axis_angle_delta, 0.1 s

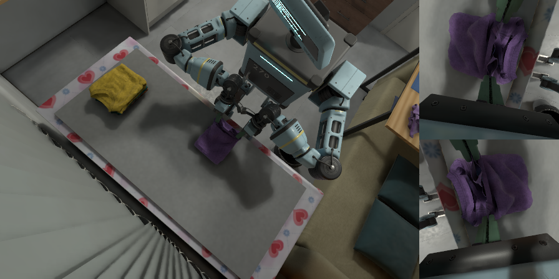R 380 -66 84, 39 16 -91, 92 1 40, 2. L 377 62 84, 39 -17 -90, -92 0 -40, 3. Base. Camera 826 37 1086, -32 -7 -95, -62 77 16

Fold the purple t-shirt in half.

right position: -0.6 0.1 -1.2; rotation: 0.10 -0.99 0.00 1.6; gripper: 0.0
left position: -0.6 0.0 -1.2; rotation: 0.10 -0.99 0.00 1.6; gripper: 0.0
base: 0.0 0.0 0.0
